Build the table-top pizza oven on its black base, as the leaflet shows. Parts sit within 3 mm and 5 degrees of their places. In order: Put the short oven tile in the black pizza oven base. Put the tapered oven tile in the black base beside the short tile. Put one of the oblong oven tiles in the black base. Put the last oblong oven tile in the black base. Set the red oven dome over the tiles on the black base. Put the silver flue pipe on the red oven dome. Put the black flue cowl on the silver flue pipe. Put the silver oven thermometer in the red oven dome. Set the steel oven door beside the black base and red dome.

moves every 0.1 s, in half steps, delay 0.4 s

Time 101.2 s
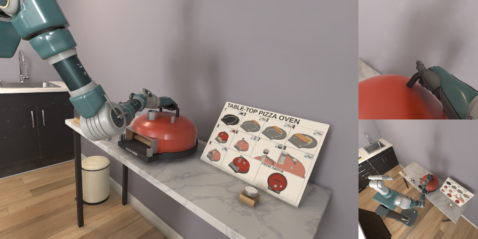C516 R494571511533581548549442565000t557599579i522551580m505553582r488549578l471547575e453550389

Re504496501
Re504496501
R496500499501500499500l500500499e504498501
Rt502499500i500503506m500503508r500502507l500502503e504498501
R496500499t504498501i501512517m500513519r500511517l499510511
Rt506497501i501523521m500527526r499523524l498515513
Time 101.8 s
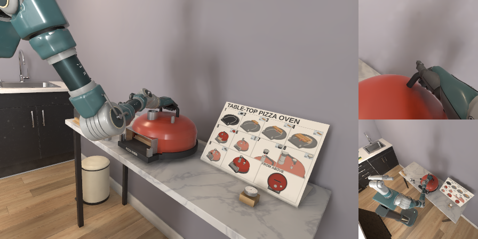C516 R494571511533582548549442565000t557599579i522551580m505553582r488549578l471548575e453550389

Rt505497501i500522516m500528520l497518512
Ri501514507l498512505
Ri500510503r499510504l499507502
Rt501500500
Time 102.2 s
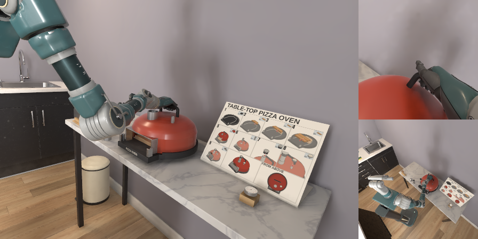C516 R494571511533581549549441564000t559598579i522554588m505556591r488551586l471550580e453550389

hold
hold
hold
hold
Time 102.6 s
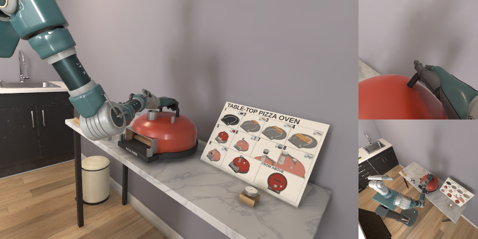C516 R494571511533581548549441565000t564595580i523576604m505584611r487573604l468568591e453550389

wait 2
R499494499
R497474497
R496448499
R496424499
R497410497
R497408497e537476508
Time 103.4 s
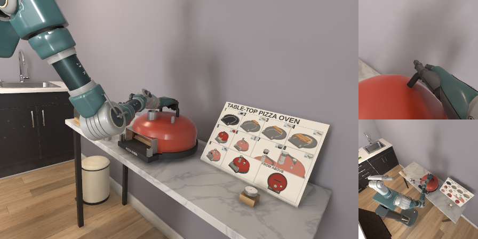C516 R494571511533581548549442565000t565596580i523580605m505584611r487578606l468569591e454549389

R496414499e535474513
R496434499
R496456499
R499478499
